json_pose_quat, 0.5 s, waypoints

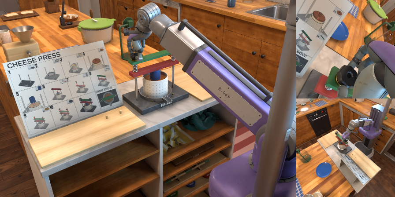R 634 192 228, -2 0 -100, 100 -6 -2, 14, tips 16 24 104, 17 73 105, 7 33 78, -8 30 71, -16 30 62. Camera -383 698 698, 76 -42 -50, -50 -87 -3
{"arm": {"position": [0.634, 0.192, 0.228], "rotation": [0.007, -0.728, -0.685, 0.004], "gripper": 0.014, "thumb": [0.016, 0.024, 0.104], "index": [0.017, 0.073, 0.105], "middle": [0.007, 0.033, 0.078], "ring": [-0.008, 0.030, 0.071], "little": [-0.016, 0.030, 0.062]}}

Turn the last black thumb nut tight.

{"arm": {"position": [0.633, 0.194, 0.229], "rotation": [0.000, -0.972, -0.235, -0.001], "gripper": 0.000, "thumb": [0.017, 0.031, 0.102], "index": [0.018, 0.065, 0.102], "middle": [0.007, 0.032, 0.072], "ring": [-0.008, 0.028, 0.065], "little": [-0.016, 0.030, 0.059]}}
